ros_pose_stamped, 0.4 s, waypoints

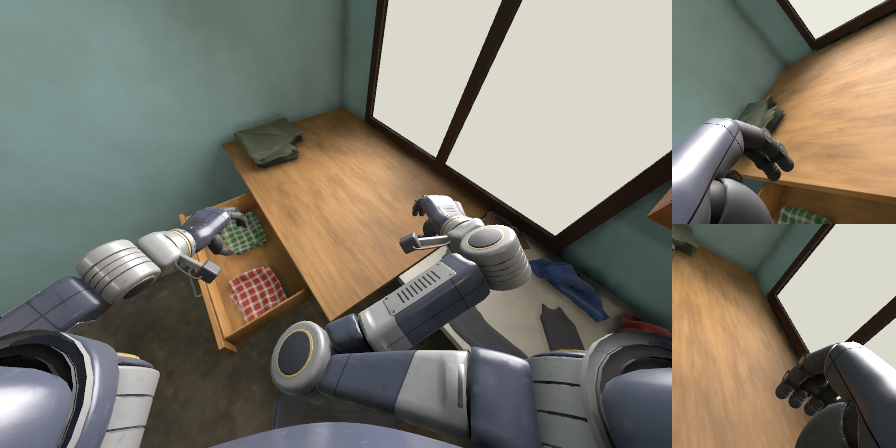R 440 -197 983, 34 0 -94, 94 0 34, 47, tips 15 16 124, 21 78 125, 4 78 125, -13 78 122, -27 80 110. L 418 245 962, 33 -9 -94, -91 24 -34, 52, tips 15 -13 124, 23 -80 125, 6 -80 126, -10 -40 66, -22 -39 60. Base. Head 0 52. Camera 111 5 1407, 61 0 -79, 0 -100 0
right_pose: {position: {x: 0.4396, y: -0.1966, z: 0.9828}, orientation: {x: 0.697, y: 0.696, z: 0.121, w: 0.122}}
right_gripper: {position: 0.0470}
right_thumb: {thumb_x: 0.0147, thumb_y: 0.0160, thumb_z: 0.1238}
right_index: {index_x: 0.0210, index_y: 0.0779, index_z: 0.1250}
right_middle: {middle_x: 0.0041, middle_y: 0.0781, middle_z: 0.1251}
right_ring: {ring_x: -0.0127, ring_y: 0.0783, ring_z: 0.1215}
right_little: {little_x: -0.0274, little_y: 0.0798, little_z: 0.1095}
left_pose: {position: {x: 0.4176, y: 0.2451, z: 0.9618}, orientation: {x: -0.601, y: 0.781, z: -0.136, w: 0.104}}
left_gripper: {position: 0.0523}
left_thumb: {thumb_x: 0.0151, thumb_y: -0.0131, thumb_z: 0.1241}
left_index: {index_x: 0.0234, index_y: -0.0804, index_z: 0.1253}
left_middle: {middle_x: 0.0064, middle_y: -0.0804, middle_z: 0.1258}
left_ring: {ring_x: -0.0101, ring_y: -0.0403, ring_z: 0.0663}
left_little: {little_x: -0.0216, little_y: -0.0393, little_z: 0.0596}
base: {forward: 0.0000, left: 0.0000, turn_left: 0.000}
head: {pan: 0.001, tilt: 0.906}

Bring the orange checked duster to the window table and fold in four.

right_pose: {position: {x: 0.4393, y: -0.1974, z: 0.9831}, orientation: {x: 0.697, y: 0.697, z: 0.119, w: 0.124}}
right_gripper: {position: 0.0468}
right_thumb: {thumb_x: 0.0148, thumb_y: 0.0166, thumb_z: 0.1238}
right_index: {index_x: 0.0210, index_y: 0.0774, index_z: 0.1250}
right_ring: {ring_x: -0.0127, ring_y: 0.0776, ring_z: 0.1215}
right_little: {little_x: -0.0275, little_y: 0.0792, little_z: 0.1095}
left_pose: {position: {x: 0.4167, y: 0.2450, z: 0.9620}, orientation: {x: -0.600, y: 0.782, z: -0.135, w: 0.106}}
left_gripper: {position: 0.0525}
left_thumb: {thumb_x: 0.0152, thumb_y: -0.0130, thumb_z: 0.1240}
left_index: {index_x: 0.0234, index_y: -0.0812, index_z: 0.1252}
left_middle: {middle_x: 0.0063, middle_y: -0.0806, middle_z: 0.1258}
left_ring: {ring_x: -0.0103, ring_y: -0.0397, ring_z: 0.0662}
left_little: {little_x: -0.0207, little_y: -0.0395, little_z: 0.0594}
base: {forward: -0.0802, left: -0.0538, turn_left: -0.157}
